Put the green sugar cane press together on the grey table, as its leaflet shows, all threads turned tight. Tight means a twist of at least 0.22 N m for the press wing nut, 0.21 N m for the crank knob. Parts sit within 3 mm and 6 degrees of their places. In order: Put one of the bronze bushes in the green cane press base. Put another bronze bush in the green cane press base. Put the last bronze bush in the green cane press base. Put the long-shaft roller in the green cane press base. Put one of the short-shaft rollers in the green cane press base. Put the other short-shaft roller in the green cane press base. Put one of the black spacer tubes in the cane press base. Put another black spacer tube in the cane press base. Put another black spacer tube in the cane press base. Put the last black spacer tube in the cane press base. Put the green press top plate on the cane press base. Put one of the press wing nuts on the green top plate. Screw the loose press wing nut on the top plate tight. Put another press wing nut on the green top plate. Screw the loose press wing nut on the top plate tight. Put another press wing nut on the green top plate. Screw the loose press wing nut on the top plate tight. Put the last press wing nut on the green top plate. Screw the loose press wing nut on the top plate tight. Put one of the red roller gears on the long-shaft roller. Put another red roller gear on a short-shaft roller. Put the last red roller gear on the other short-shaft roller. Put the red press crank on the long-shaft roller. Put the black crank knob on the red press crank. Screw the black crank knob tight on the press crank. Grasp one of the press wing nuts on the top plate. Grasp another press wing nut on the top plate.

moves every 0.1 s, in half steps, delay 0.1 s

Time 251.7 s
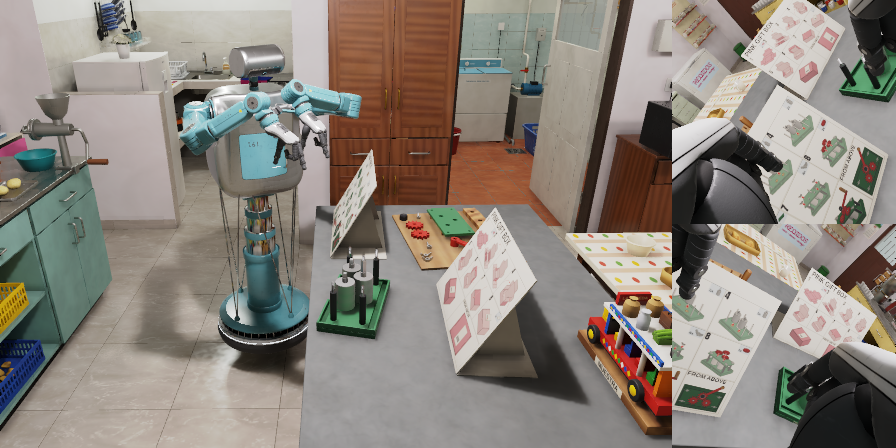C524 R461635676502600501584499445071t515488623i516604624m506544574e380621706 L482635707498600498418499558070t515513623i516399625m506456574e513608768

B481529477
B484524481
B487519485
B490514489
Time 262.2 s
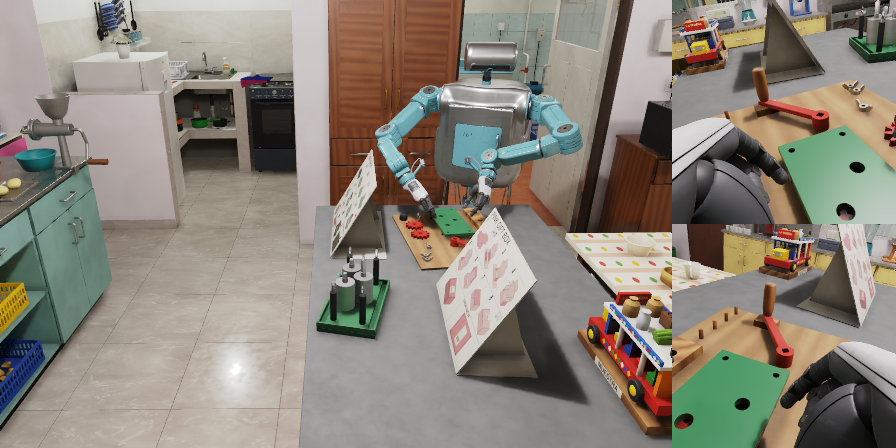C524 R590696715553585504509499400040t515509625i515584625m506544575e557649808 L626696719447585492486501599040t515491625i515416626m506456574e712630728

Re488468495
hold
hold
hold
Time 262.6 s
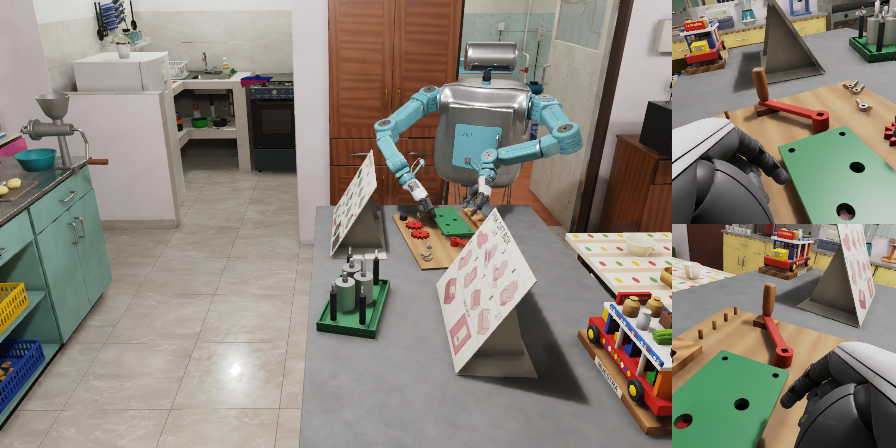C524 R590696715553585504509499400040t515509625i515584625m506544575e555644807 L626696719447585492486501599040t515491625i515416626m506456574e712630728

R500520508499500498500t500496500i500505500 L500518506t500504500i500496500
R499540513t500494500i500506500 L499538511t500506500i500494500
R498546509 L498544509e498544509
R499540502 L499540502
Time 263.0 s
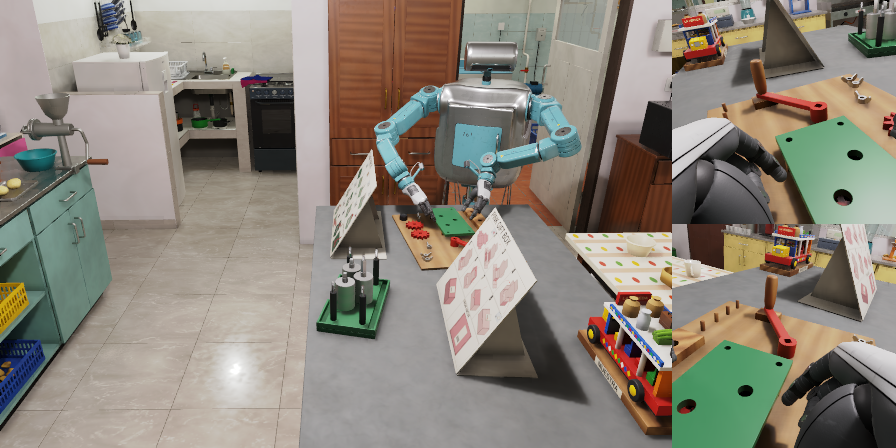C524 R589701717553584504509499400046t515505625i515589625m506544575e555646809 L626701721447585492486501599046t515494625i515412626m506456574e712633728

R501532502 L502534499
R500524500 L500526500
R500516500 L500516500
R502510501 L498508499
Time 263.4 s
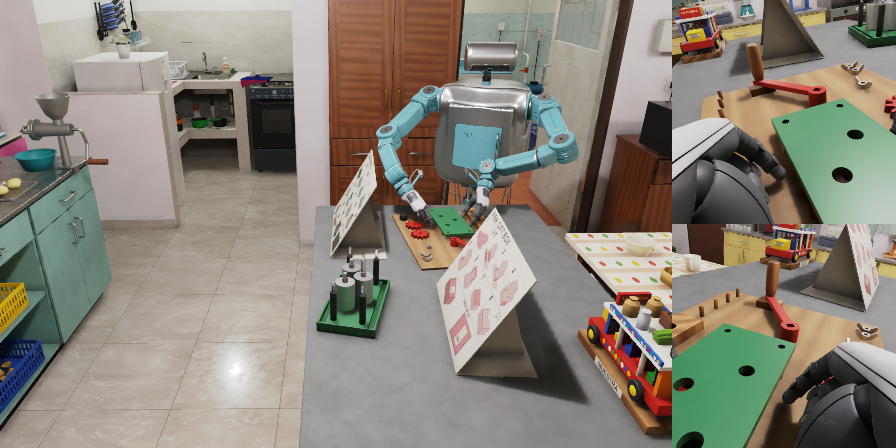C524 R589708717553584504509499400048t515503625i515590625m506544575e558650808 L626708721447585492486501599048t515497625i515410626m506456574e712640730

R511504501 L491502498
R517502502 L484500500
R517502502 L483500498
R513500501 L489500497
